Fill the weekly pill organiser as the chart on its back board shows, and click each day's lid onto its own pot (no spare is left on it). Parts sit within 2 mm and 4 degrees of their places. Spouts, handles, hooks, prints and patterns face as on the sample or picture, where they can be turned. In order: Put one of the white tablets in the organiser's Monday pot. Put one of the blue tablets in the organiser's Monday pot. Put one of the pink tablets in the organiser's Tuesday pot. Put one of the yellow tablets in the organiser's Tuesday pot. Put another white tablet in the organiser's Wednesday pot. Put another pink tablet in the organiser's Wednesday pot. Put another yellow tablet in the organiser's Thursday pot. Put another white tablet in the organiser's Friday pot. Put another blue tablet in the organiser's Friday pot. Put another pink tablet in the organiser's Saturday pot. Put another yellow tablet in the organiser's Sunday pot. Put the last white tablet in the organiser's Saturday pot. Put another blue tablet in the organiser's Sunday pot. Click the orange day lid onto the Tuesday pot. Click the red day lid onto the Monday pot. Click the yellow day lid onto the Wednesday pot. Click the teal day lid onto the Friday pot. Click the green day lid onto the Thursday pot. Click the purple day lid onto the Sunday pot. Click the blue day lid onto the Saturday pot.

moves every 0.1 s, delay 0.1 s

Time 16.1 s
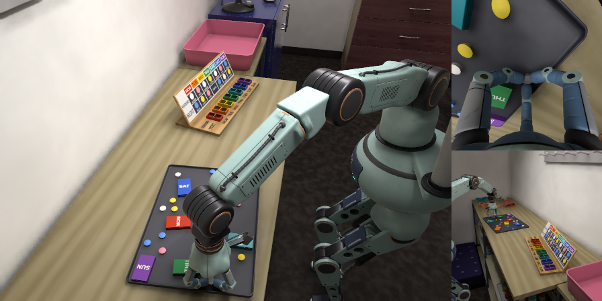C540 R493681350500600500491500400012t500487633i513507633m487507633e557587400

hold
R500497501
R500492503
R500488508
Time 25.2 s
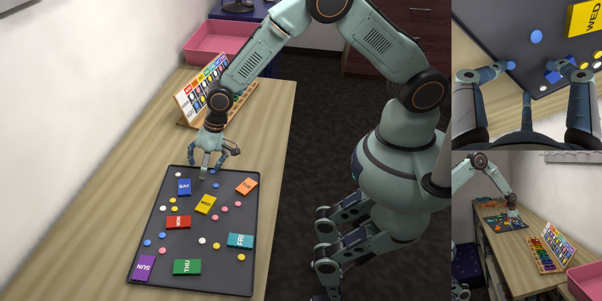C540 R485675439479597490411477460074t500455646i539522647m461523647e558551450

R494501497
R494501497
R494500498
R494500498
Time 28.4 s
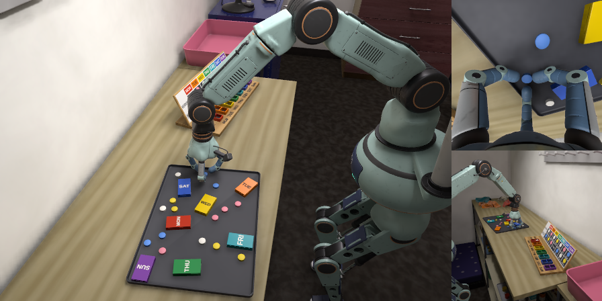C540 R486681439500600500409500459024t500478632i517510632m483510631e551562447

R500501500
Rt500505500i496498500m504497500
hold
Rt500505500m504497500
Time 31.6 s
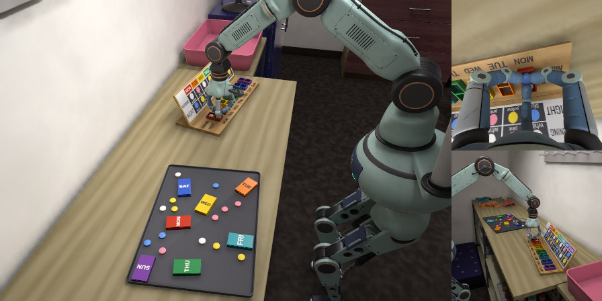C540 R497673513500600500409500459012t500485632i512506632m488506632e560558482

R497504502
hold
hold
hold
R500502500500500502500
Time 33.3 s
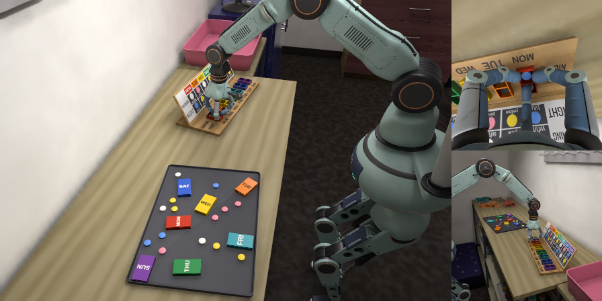C540 R495675513497600499409497459022t500481632i516509632m484509632e559560484

R499497498
R499491496500501500500
R500486489500503500500t500498500i502501500m498501500
R501484480500505500500
R500484469500507500500
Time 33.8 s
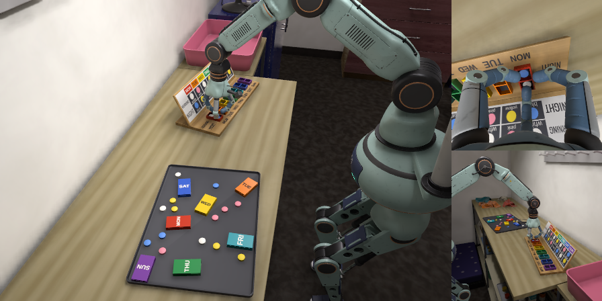C540 R495672511497600499408497461023t500480632i517510632m483510632e560557482

R500486459499510500500
R500489453499512499500
R500491448499514499500
R500493446500514499500
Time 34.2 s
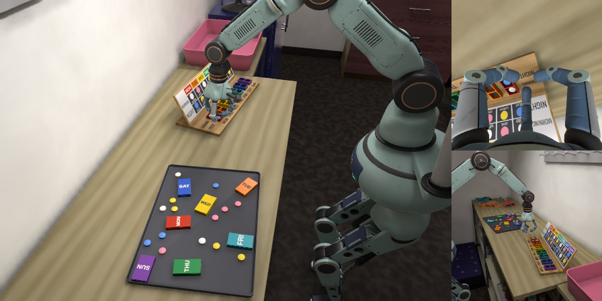C540 R495666494497600499403497474027t500479632i519511632m481510632e562550473

R500496445500514499500
R500497445499514499500
R500499445499514500500
R500500445499514500500
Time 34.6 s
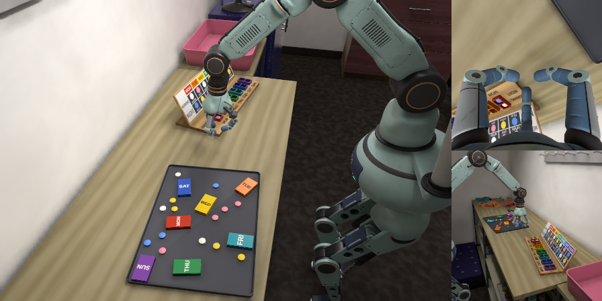C540 R495664470498600500400498495027t500479632i519511632m481510632e563546462

R500500446499514499500
R500501447499514499500
R500503445499514500500
R500504446499514500500
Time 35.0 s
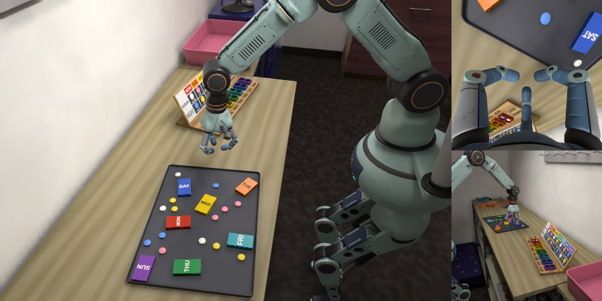C540 R495664446499600500401499517027t500479632i519511632m481510632e563546451

R500505446499514499500
R500506446499514499500
R500507447500513500500
R500509450500512500500
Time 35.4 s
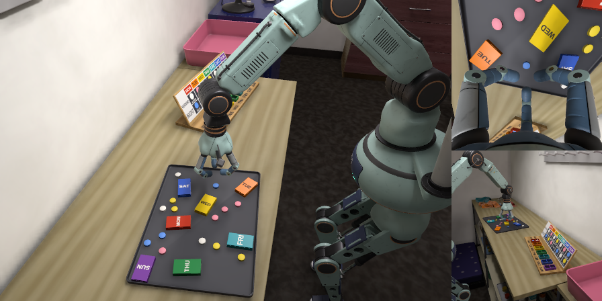C540 R495666422500600500407500538027t500479632i519511632m481510632e561549440

R500510453499512500500
R500511462499510500500
R500512470499508500500
R500512479500506500500
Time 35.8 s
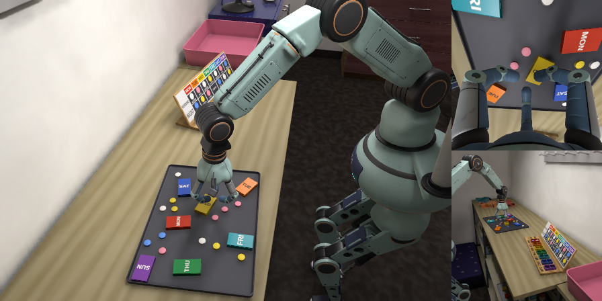C540 R495670402500600500415500553027t500478632i519511632m481510632e559555429

R500511487500503500500
R500508494
hold
hold
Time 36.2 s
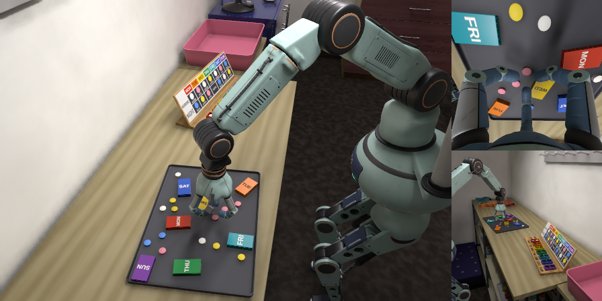C540 R495675396500600500418500558027t500478632i519511632m481510632e557559425

hold
R500507501
R500513502500501500500
R500514501
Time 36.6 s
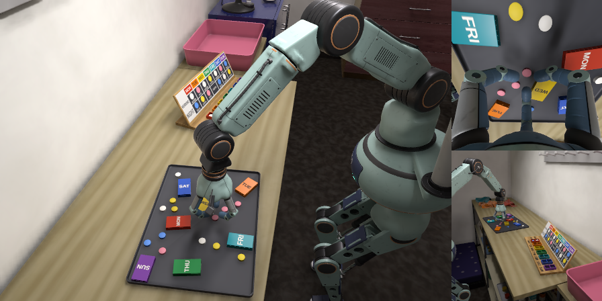C540 R495677396500600500418500558027t500478632i519511632m481510632e557560425

R500512500
R500509500
R500506501
hold
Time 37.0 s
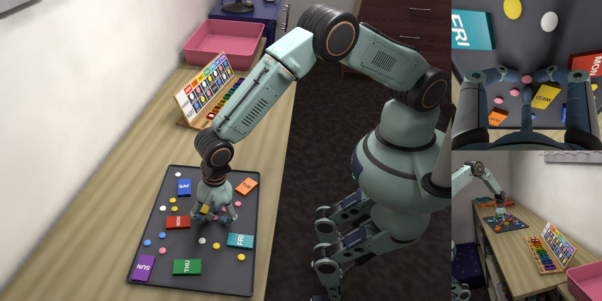C540 R495682396500600500419500558027t500478632i519511632m481510632e555563425

hold
Rt500505500i496498500m504498500
hold
Rt500505500m504498500
Rt500504500i496498500m504498500
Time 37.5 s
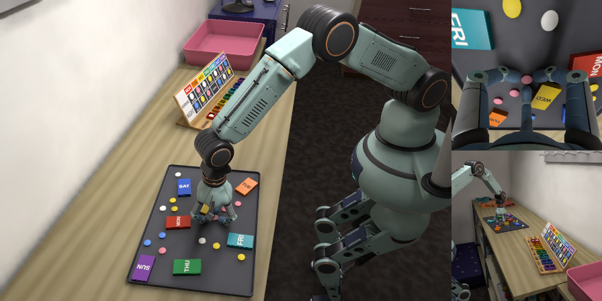C540 R495682396500600500419500558021t500482632i516509632m484509633e555563425

Ri496498500m504498500
Rt500503500i496498500m504498500
Rt500499500i501500500m504498500
Rt500500499i498499498m502499498
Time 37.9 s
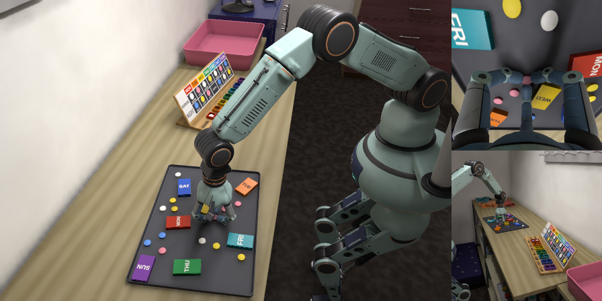C540 R495682396500600500419500558013t500485633i513508633m487507633e555563425

Rt500502498i495497497m504498497
R500501499t500502499i497498498m501499498
hold
R500498501m502499499
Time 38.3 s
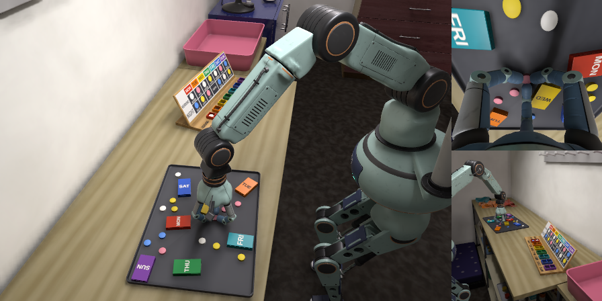C540 R495682396500600500419500558012t500485632i512507632m489507632e555563425

R500493502t500502499i497499499
R501488506i497498499
R503485511m503498498
R505481520i497498498
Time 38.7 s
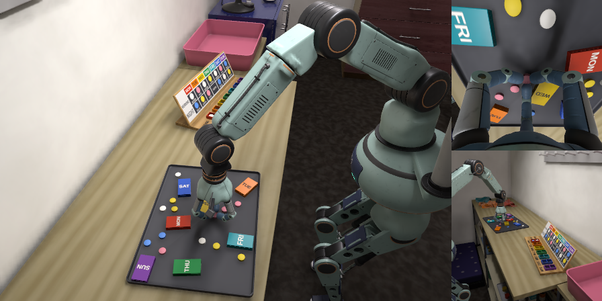C540 R495679397500600500419500558012t500486632i512507632m488507632e556561426

R507481529
R508481539
R509484546t500503499
R509486550
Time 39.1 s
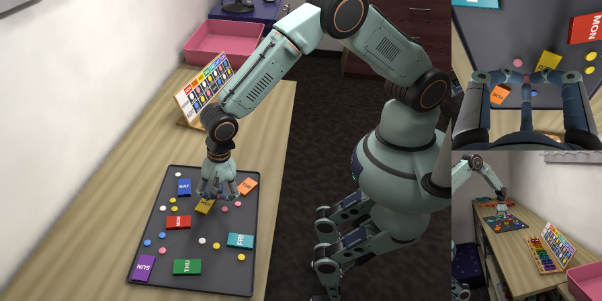C540 R498671409499600500419500558012t500486632i512507632m488506632e560552433

R509489550
R509492550
R509493550
R508494550
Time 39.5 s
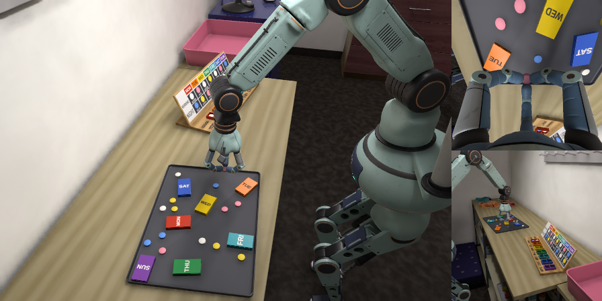C540 R502666432499600500419500558012t500486632i512507632m488507632e565544445

R507495550
R506497552
R505498551
R505499552
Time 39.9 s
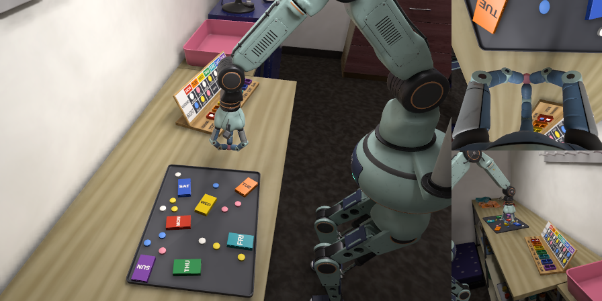C540 R505663454500600500419500558012t500486632i512507632m488507632e568540455

R505499552
R503500552
R502502552
R500504552
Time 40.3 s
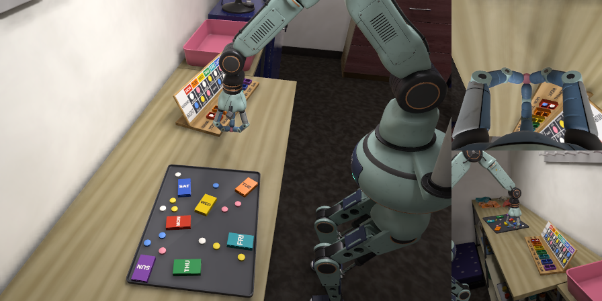C540 R507663477500600499419500558012t500486632i512507632m488507632e569540465

R499504552
R497505551
R495507551
R491509550
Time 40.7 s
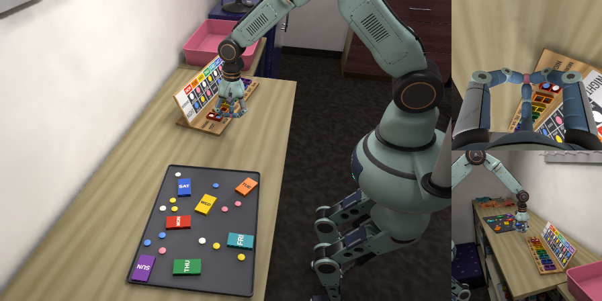C540 R507665499500600499419500558012t500486632i512507632m488507632e568545475

R487511547
R484513540
R483513532
R483511522
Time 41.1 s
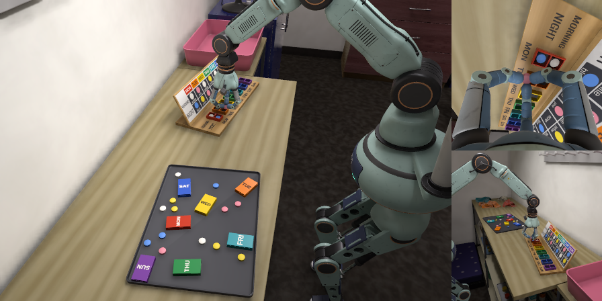C540 R502670520500600499419501558012t500486632i512507632m488507632e563556486

R485510515
R488508509
R492505505
R496502502t500503497m502497498
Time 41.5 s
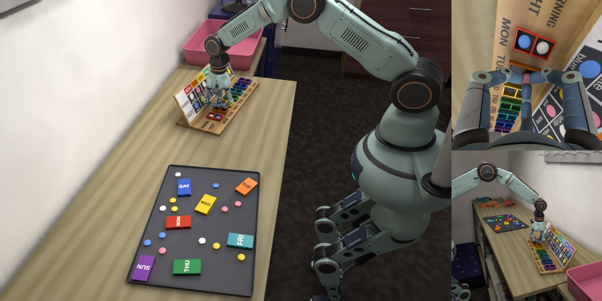C540 R496674528500600500419501558012t500486632i512507632m488507632e559565490

hold
hold
R500502499t500503498m502498499
R499505499499500500500t500502499i498499499
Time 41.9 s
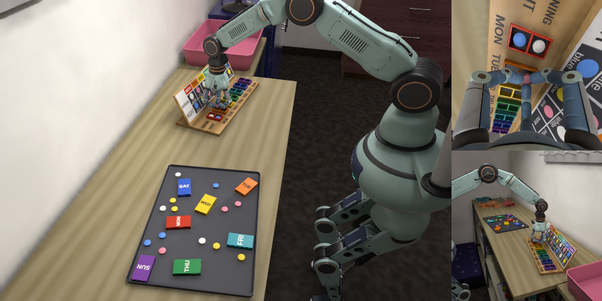C540 R495675528500600500419500558012t500486632i512507632m488506632e558566491

hold
hold
hold
R500500500
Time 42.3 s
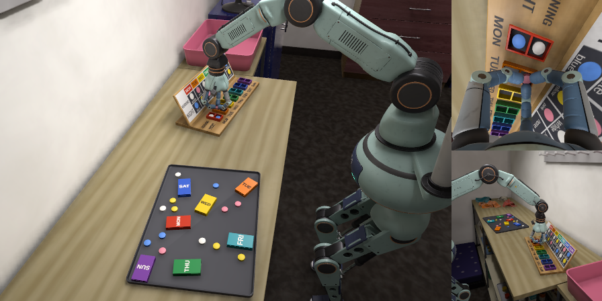C540 R494676528500600499419501558012t500486632i512507632m488506632e558567491

Rt500501499m502499499
Rt500501500i499500500m501500500
Rt500499500i501501500m499501500
Rt500496500i503502500m497502500
Rt500495500i505502500m495502500
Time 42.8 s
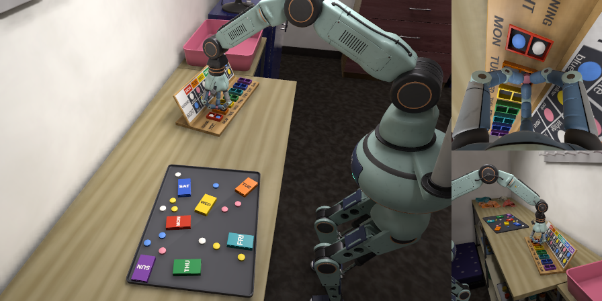C540 R494676528500600499419501558012t500486632i513507632m488506633e558567491

Ri504502500m495503500
Rt500498501m497502500
Rt500499501m499502500
R500499499
R500494497t500499500
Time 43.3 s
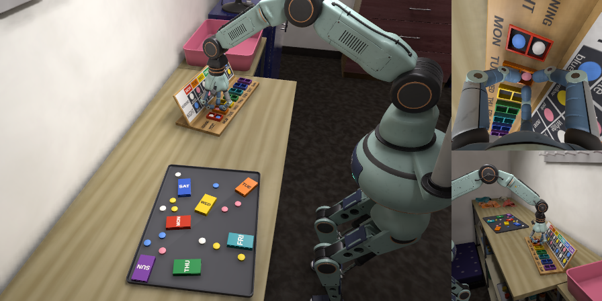C540 R494676528500600499419501558023t500481633i517510632m483509633e558567491

R500488493t500498500i502501500m499501500
R501486483
R501486473
R501487464
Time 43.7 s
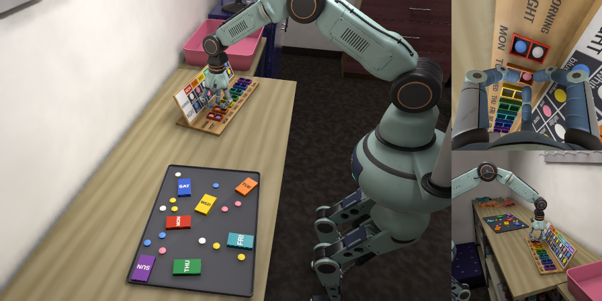C540 R494672524500600499419500558025t500479633i518510632m482510633e559563488

R501488456
R501490449
R501492447
R500494446
